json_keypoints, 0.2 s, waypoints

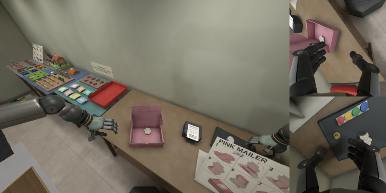R 360 -690 93, 0 0 -100, 85 53 0, 54, tips 0 -37 145, 23 34 146, 0 35 146, -23 34 147. L 432 208 197, 9 -49 -87, -18 85 -50, 65, tips 0 42 145, 23 -40 146, 0 -40 146, -23 -41 146. Base. Head 0 41. Camera 138 -1 737, 75 0 -66, 0 -100 0
{"right": {"points": [360.1, -690.2, 212.9, 328.8, -709.4, 92.8, 391.9, -670.2, 93.0], "thumb": [0.0, -37.0, 144.8], "index": [23.0, 34.4, 146.3], "middle": [0.0, 35.0, 146.3], "ring": [-23.0, 34.4, 146.7]}, "left": {"points": [420.9, 266.6, 301.0, 424.3, 244.0, 175.8, 439.9, 172.0, 218.0], "thumb": [0.0, 42.4, 144.9], "index": [23.0, -40.1, 146.0], "middle": [0.0, -40.2, 146.3], "ring": [-23.0, -40.6, 146.5]}, "base": [0.0, 0.0, 0.000], "head": [0.000, 0.722]}

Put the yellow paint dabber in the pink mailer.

{"right": {"points": [352.9, -678.0, 196.6, 327.8, -693.4, 76.5, 378.0, -661.9, 76.6], "thumb": [0.0, -28.3, 144.9], "index": [23.0, 25.8, 146.3], "middle": [0.0, 26.4, 146.3], "ring": [-23.0, 25.7, 146.7]}, "left": {"points": [420.7, 266.9, 300.9, 424.1, 244.2, 175.7, 439.7, 172.0, 218.1], "thumb": [0.0, 42.1, 144.8], "index": [23.0, -40.4, 146.0], "middle": [0.0, -40.6, 146.3]}, "base": [0.1, -0.5, 0.001], "head": [0.000, 0.724]}
